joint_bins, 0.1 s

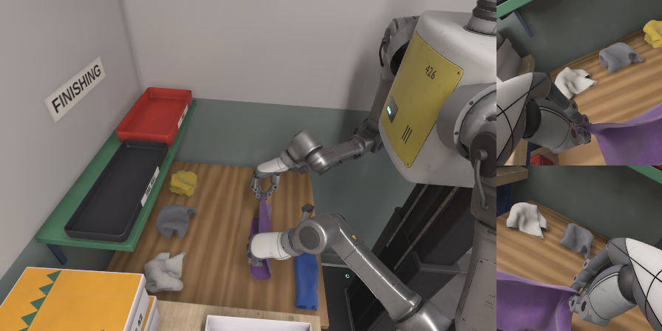R joints -11 16 -44 123 -17 -70 52, 407 -90 163, 3 21 -98, 100 -4 2, 0, tips 18 45 132, 24 60 134, 6 60 134, -11 56 131. L joints -9 26 -45 126 -12 -68 58, 407 135 163, 3 -21 -98, -100 -5 -3, 0, tips 18 -46 135, 27 -54 136, 6 -50 135, -11 -52 131. Torso joints 938. Base. Camera 437 574 885, 3 -75 -66, -100 -8 4

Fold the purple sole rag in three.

127 128 128 128 127 129 128 0 128 128 128 128 128 128 128 128 128 128 128 128 128 128 128 128 128 128 128 0 128 128 128 128 128 128 128 128 128 128 128 128 128 128 128 128
